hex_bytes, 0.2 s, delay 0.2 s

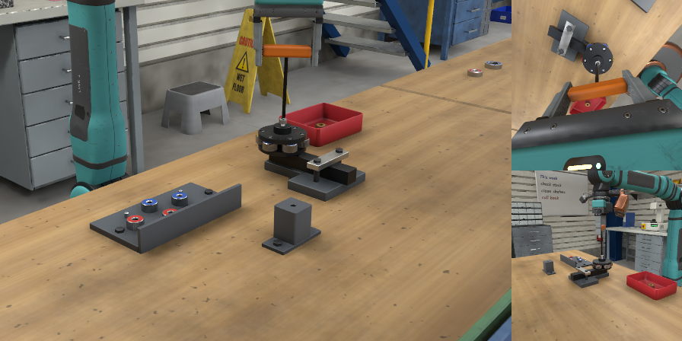R 56 278 1181, 0 100 0, -100 0 -3, 83. Camera 483, 1 38 93, 100 -1 0

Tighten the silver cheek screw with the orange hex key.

7FE7F7808800800800552
